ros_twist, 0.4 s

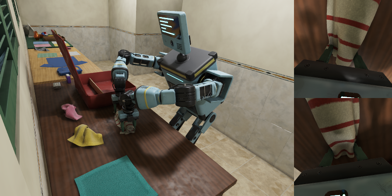R 523 -125 15, -1 1 -100, 98 -19 -1, 60. L 567 89 15, -1 1 -100, -98 20 1, 60. Base. Camera 956 843 654, -50 -74 -45, -85 53 6

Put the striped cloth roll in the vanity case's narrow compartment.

right_twist: {linear: {x: 0.000, y: 0.000, z: 0.000}, angular: {x: 0.00, y: 0.00, z: 0.00}}
right_gripper: {position: 0.052}
left_twist: {linear: {x: 0.000, y: 0.000, z: 0.000}, angular: {x: 0.00, y: -0.01, z: 0.00}}
left_gripper: {position: 0.052}
cmd_vel: {linear: {x: 0.000, y: 0.000}, angular: {z: 0.000}}
